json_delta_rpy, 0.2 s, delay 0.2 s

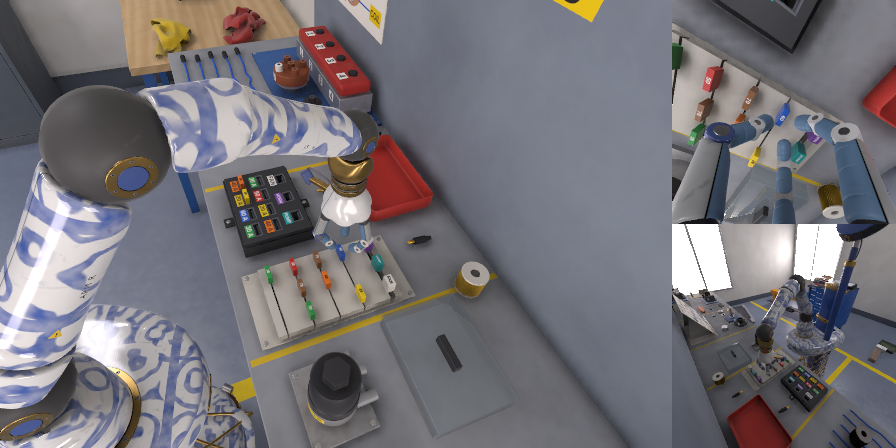R 492 255 74, 0 -1 -100, 97 24 0, 28, tips 0 -22 147, 19 11 146, -19 11 146. Camera 384 -188 677, 13 62 -77, 99 -14 5

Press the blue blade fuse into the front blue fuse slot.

{"arm": {"position": {"x": 0.3, "y": 0.4, "z": -12.0}, "rotation": {"roll": 0.4, "pitch": -0.5, "yaw": -0.5}, "grip": 0.18, "thumb": {"thumb_x": 0.0, "thumb_y": 2.1, "thumb_z": 0.8}, "index": {"index_x": -0.5, "index_y": -1.0, "index_z": 0.0}, "middle": {"middle_x": 1.8, "middle_y": -0.9, "middle_z": 0.1}}}
